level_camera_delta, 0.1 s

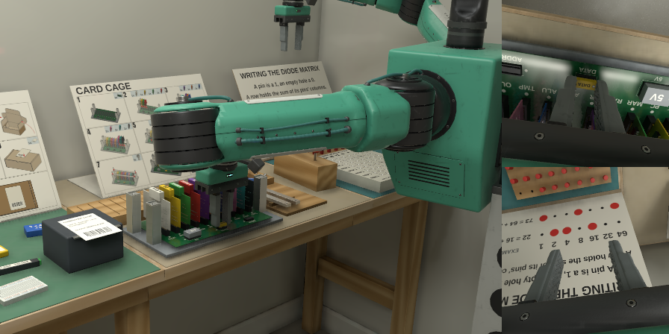R 130 202 1941, 1 100 0, -74 0 -68, 50. L -48 511 1280, 0 100 -1, -74 -1 -67, 20. Base. Camera 549, 1 29 96, 100 -3 0

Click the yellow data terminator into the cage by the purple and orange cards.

R500500500 L500504500500500500480 B500500500
